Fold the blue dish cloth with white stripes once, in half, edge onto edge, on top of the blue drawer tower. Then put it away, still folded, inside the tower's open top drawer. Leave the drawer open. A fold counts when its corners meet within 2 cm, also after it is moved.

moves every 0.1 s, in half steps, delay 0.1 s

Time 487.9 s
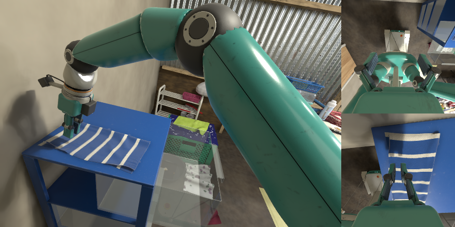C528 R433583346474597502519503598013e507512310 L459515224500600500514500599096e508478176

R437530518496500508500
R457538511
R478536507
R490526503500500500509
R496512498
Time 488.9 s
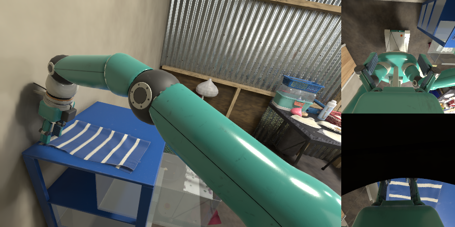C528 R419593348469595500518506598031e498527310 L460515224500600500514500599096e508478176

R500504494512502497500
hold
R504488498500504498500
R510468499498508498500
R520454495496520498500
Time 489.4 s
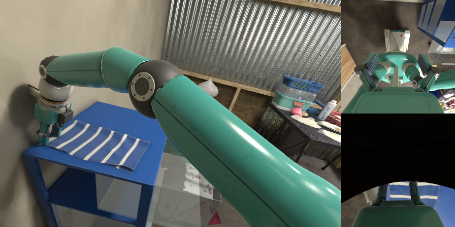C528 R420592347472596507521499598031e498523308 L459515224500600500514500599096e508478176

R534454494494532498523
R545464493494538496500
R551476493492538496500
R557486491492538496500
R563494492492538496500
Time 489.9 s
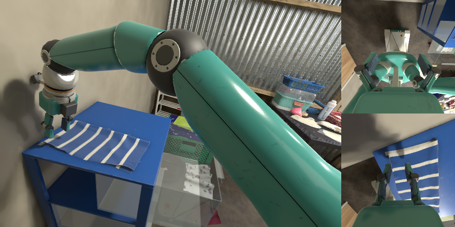C528 R430583346477597509549503587046e507509308 L459515224500600500514500599096e508478176

R565498490492538496500
R565500490492538496500
R563498492492538494500
R561498492492538494500
R563500490492538496500
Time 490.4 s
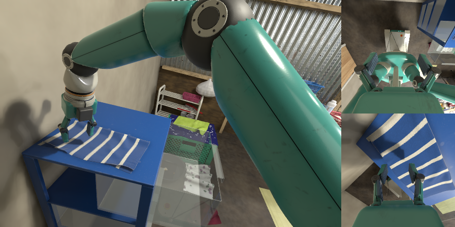C528 R446583343484598510576506564054e517499308 L459515224500600500514500599096e508478176

R563500490492538496500
R563500490492538496500
R561500490492538494500
R561500492494538494500
R561500492494538496500
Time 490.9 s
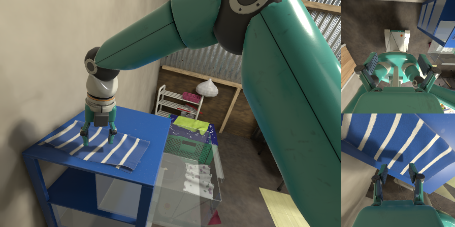C528 R463584341492599507594506534054e526492307 L459515224500600500514500599096e508478176

R563500490492538496500
R563498490492538496500
R561498492492538496500
R561500492492538496500
R557500491492534496500
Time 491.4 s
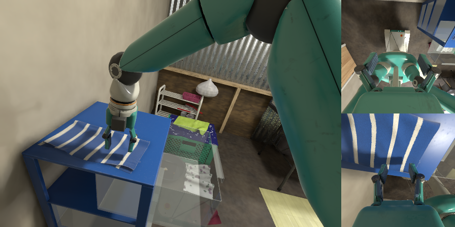C528 R479584338497600503600503499054e535487306 L459515224500600500514500599096e508478176

R547500491494530496500
R528498494496518496500
hold
hold
hold
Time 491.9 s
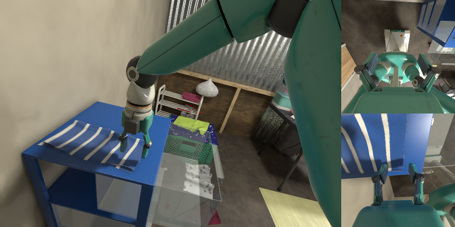C528 R487585337500600500598500481054e538486306 L459515224500600500514500599096e508478176

R507514516502500504487
R514530531502500508500
R516536531502500508500
R513532525
R507526514502500502500
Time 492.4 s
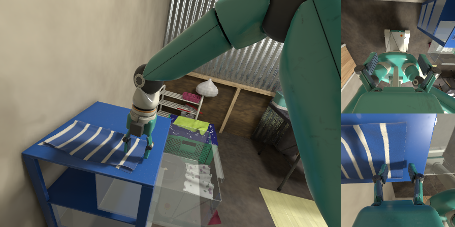C528 R489591342495600501598505481042e538488309 L460515224500600500514500599096e508478176

R504520506502500502490
R498512502
R492506502500500500484
R486506503
R484504503500500502490
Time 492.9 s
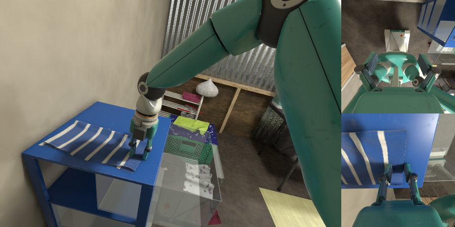C528 R489594344495600501598505481022e537490311 L460515224500600500514500599096e508478176

R488504501500500502490
R488504501500500500491
R490504501500500500494
R490502501
R494494502
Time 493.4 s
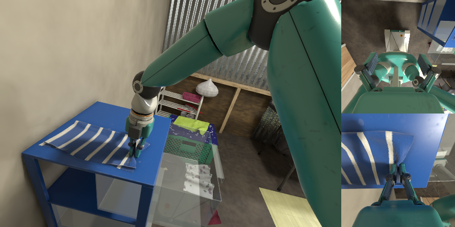C528 R487594344495600501598505481005e535491311 L460515224500600500514500599096e508478176

R496482500
R498472500
R500468498500500500490
R502478500
hold
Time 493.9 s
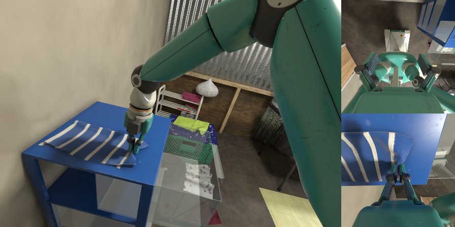C528 R486589344494600501598506481004e537489309 L460515224500600500514500599096e508478176

R500498500
hold
hold
hold
R502470500500486500500
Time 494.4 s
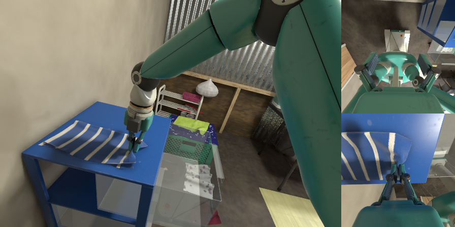C528 R486589344495600501598505481004e537489309 L459515224500600500514500599096e508478176

R502440500500472500500
R502422498502464498500
R502422498502462498500
R502422498500462498500
R504424496500462498500
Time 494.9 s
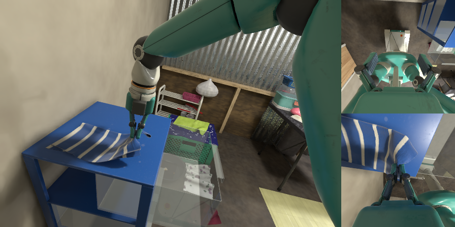C528 R486571344495600501599505511004e541483304 L459515224500600500514500599096e508478176

R508424492500462498500
R511424491500462500500
R515426489500464500500
R517428487500462498500
R517428483500462498500
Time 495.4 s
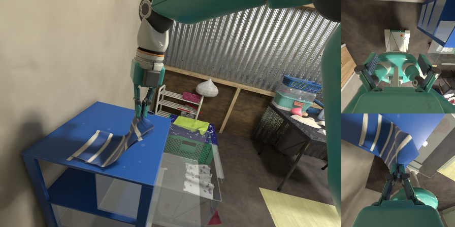C528 R489551342496600500589504545004e547479299 L459515224500600500514500599096e508478176

R521428481500462498500
R523430479500462498500
R525432477500462498500
R529436478500462500500
R533440478500462500500
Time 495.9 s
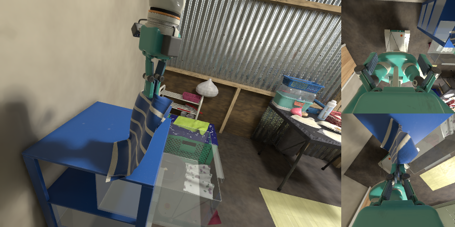C528 R495533336497600499568502573003e554475293 L459515224500600500514500599096e508478176

R539446478500462498500
R543454481500462498500
R549464483500462498500
R557472483502464498500
R563480486502464498500
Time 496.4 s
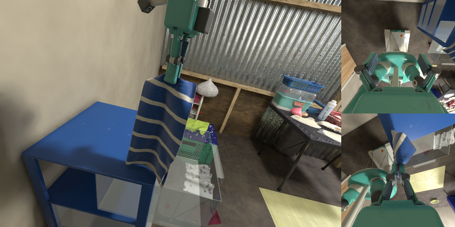C528 R507523331498600500540501592003e564473287 L459515224500600500514500599096e508478176

R567486488500462498500
R571494488500462498500
R573498488500462498500
R567498490500466498500
R555498493500472498500
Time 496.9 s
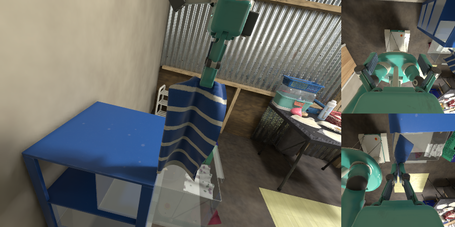C528 R525521328499600500507500600003e575471277 L460515224500600500514500599096e508478176

R530500496500484498500
R510500499
hold
hold
hold
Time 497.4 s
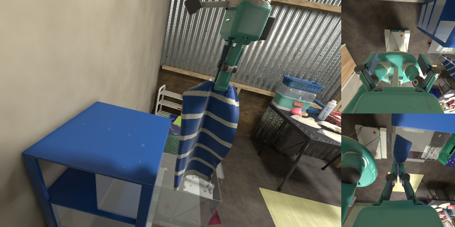C528 R529522327500600500500500600003e576471274 L459515224500600500514500599096e508478176

hold
hold
hold
hold
hold
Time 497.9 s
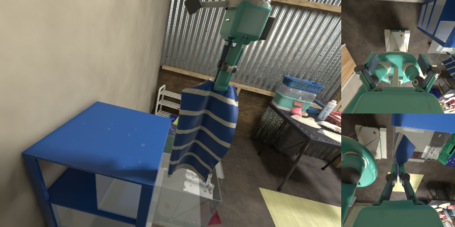C528 R529521328500600500500500600003e576471274 L460515224500600500514500599096e508478176

hold
hold
hold
hold
hold
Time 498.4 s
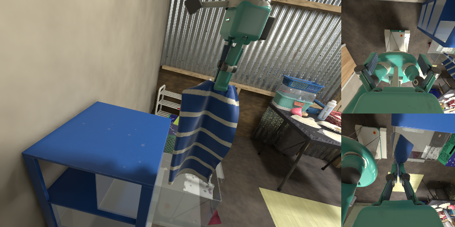C528 R529521327500600500500500600003e576471274 L460515224500600500514500599096e508478176

hold
hold
hold
hold
hold
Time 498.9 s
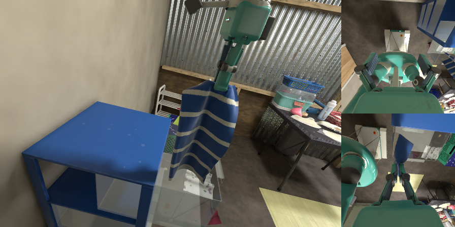C528 R529521328500600500500500600003e576471274 L460515224500600500514500599096e508478176

hold
hold
hold
hold
hold
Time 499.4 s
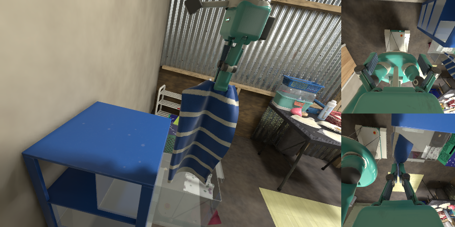C528 R529521328500600500500500600003e576471274 L460515224500600500514500599096e508478176

hold
hold
hold
hold
hold
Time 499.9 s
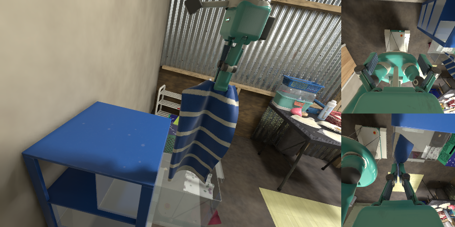C528 R529521328500600500500500600003e576471274 L460515224500600500514500599096e508478176

hold
hold
hold
hold
hold
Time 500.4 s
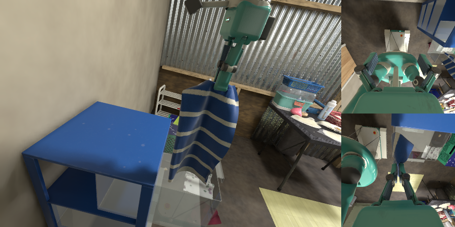C528 R529521328500600500500500600003e576471274 L460515224500600500514500599096e508478176

hold
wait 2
R503498510
R505500522
R504504526
R505510524
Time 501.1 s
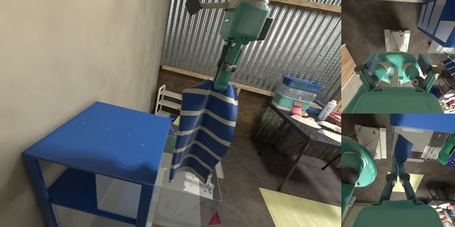C528 R530522331500600499500501600003e574470275 L459515224500600500514500599096e508478176

R503528516
R502550506
R500564498
R500570496
R498580492
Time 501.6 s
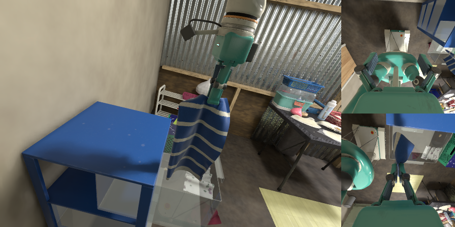C528 R530536333500600500500500600003e572470276 L459515224500600500514500599096e508478176

R499590490
R499596488
R499596486
R499596488
R500594492
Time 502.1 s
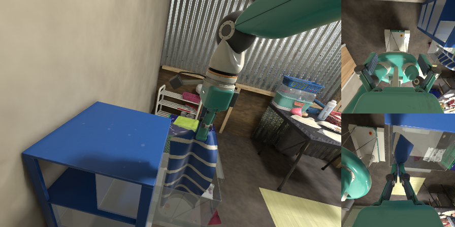C528 R529562330500600499500501600003e569471280 L460515224500600500514500599096e508478176

R499588510504500498500
R500582530506500496500
R501572548506500494500
R504564560506502492500
R506560566509502491500
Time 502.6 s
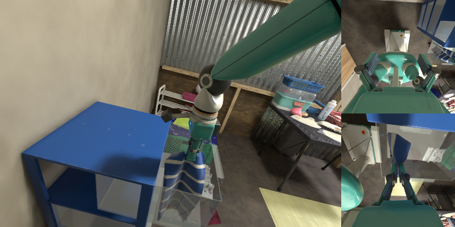C528 R529583339504600503501497600003e559476295 L459515224500600500514500599096e508478176

R508560565509502491500
R510558565509502491500
R512558567509502491500
R512560567509502491500
R510560565510502493500
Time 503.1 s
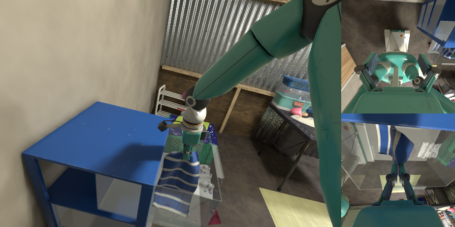C528 R532600356513599509502491600003e551488312 L459515224500600500514500599096e508478176

R510560565512502493500
R512560565515502491500
R514560565521502491500
R516560565525502491500
R514560565529502492500
